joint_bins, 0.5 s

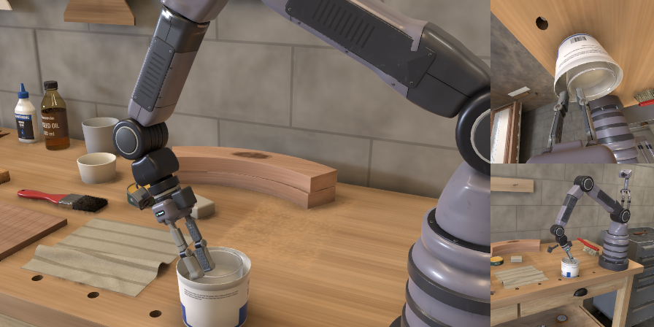R joints -48 56 99 7 55 6, 228 285 103, -40 -30 -86, 59 -81 0, 14. Camera -464 459 512, 89 -31 -34, -33 -94 0

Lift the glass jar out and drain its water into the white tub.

128 134 126 128 125 127 38
